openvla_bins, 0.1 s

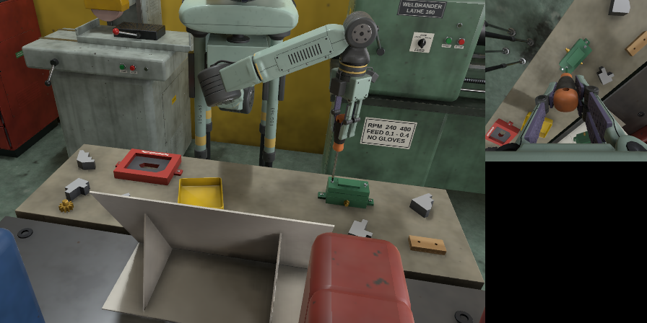R 251 -86 1025, -3 84 54, 51 48 -72, 31. Base. Camera 1594, 3 -84 -54

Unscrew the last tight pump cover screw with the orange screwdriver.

128 128 128 129 91 105 46 128 128 128
